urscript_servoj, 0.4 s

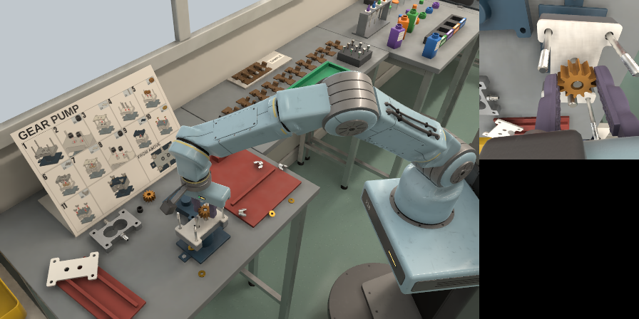R joints -20 48 -32 80 8 70 86, 658 18 110, -1 0 -100, -85 53 1, 32. Torso joints 532. Base. Camera 641 688 884, -9 -73 -68, -99 12 0
servoj([-0.3414, 0.8424, -0.5504, 1.4019, 0.1327, 1.2182, 1.4962])
rq_move(141)
set_torso([0.532])
set_base([0.000, 0.000, 0.0000])

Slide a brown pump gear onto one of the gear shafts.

servoj([-0.3386, 0.8626, -0.5418, 1.4176, 0.1600, 1.1761, 1.4999])
rq_move(254)
